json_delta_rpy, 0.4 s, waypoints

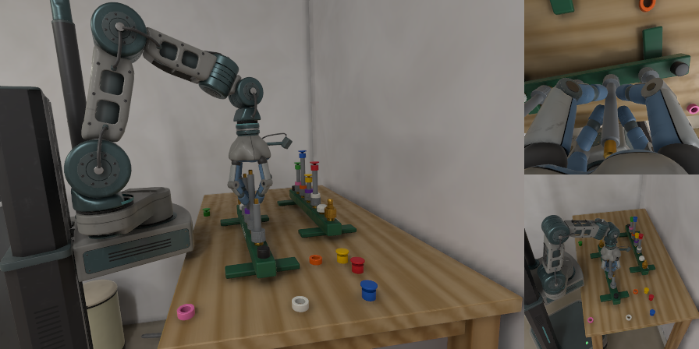R 296 -163 976, 0 0 -100, -98 -21 0, 27, tips 0 -22 157, 22 0 157, 0 24 157, -22 0 157. Base. Camera -64 -806 1150, 52 84 -16, 85 -53 -6

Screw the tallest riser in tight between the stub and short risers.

{"arm": {"position": {"x": -0.3, "y": -1.0, "z": 0.4}, "rotation": {"roll": 0.0, "pitch": 0.0, "yaw": 0.1}, "grip": 0.16, "thumb": {"thumb_x": 0.0, "thumb_y": -1.0, "thumb_z": 0.0}, "index": {"index_x": 0.9, "index_y": 0.0, "index_z": -0.1}, "middle": {"middle_x": 0.0, "middle_y": -1.8, "middle_z": 0.8}, "ring": {"ring_x": -0.9, "ring_y": 0.0, "ring_z": -0.1}}, "base": {"forward": 0.2, "left": 0.0, "turn_left": 0.0}}
